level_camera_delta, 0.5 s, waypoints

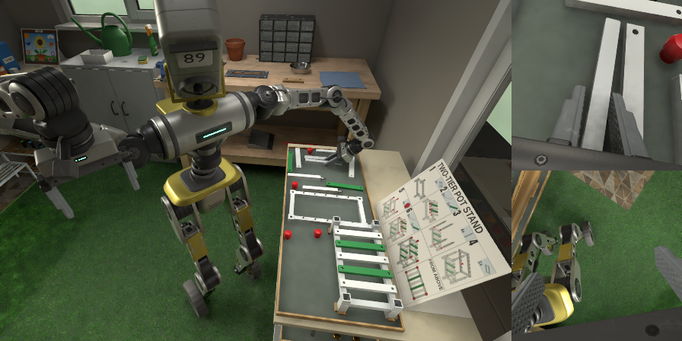R -298 370 354, 0 100 0, -80 0 -60, 110. L 339 819 1003, -70 71 13, 19 0 98, 24. Base. Camera 844, -1 66 76, 100 1 0

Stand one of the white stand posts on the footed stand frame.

L500490499500500500476 B500500500
